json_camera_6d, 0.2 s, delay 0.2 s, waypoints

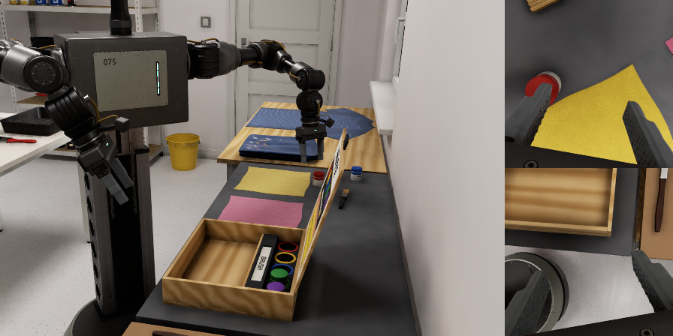R -284 48 1083, 45 82 36, 11 35 -93, 80. L 221 -36 1795, 8 98 19, -82 17 -55, 70. Base. Camera 693, 2 -94 -34
{"right": {"position": [-0.284, 0.048, 1.083], "rotation": [0.885, -0.460, -0.068, 0.108, 0.347, -0.932], "gripper": 0.080}, "left": {"position": [0.221, -0.036, 1.795], "rotation": [0.568, 0.117, -0.814, -0.819, 0.172, -0.547], "gripper": 0.070}, "base": [0.000, 0.000, 0.000]}

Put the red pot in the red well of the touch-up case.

{"right": {"position": [-0.284, 0.048, 1.083], "rotation": [0.886, -0.459, -0.068, 0.108, 0.347, -0.932], "gripper": 0.080}, "left": {"position": [0.235, -0.046, 1.833], "rotation": [0.603, 0.109, -0.790, -0.793, 0.185, -0.580], "gripper": 0.070}, "base": [0.000, 0.000, 0.000]}
